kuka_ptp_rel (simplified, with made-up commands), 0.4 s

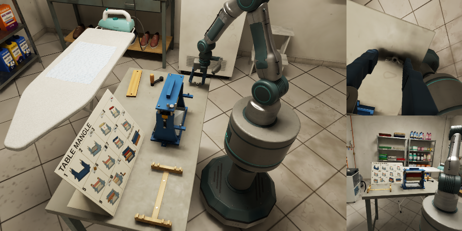R joints 39 24 128 0 29 -129, 355 -260 27, 0 0 -100, -100 0 0, 60. Torso joints 85. Base. Camera 320 943 919, 12 -70 -71, -98 -19 2

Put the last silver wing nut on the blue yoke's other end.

PTP_REL {A1 0.04, A2 0.75, A3 -0.10, A4 0.00, A5 -0.64, A6 -0.05}
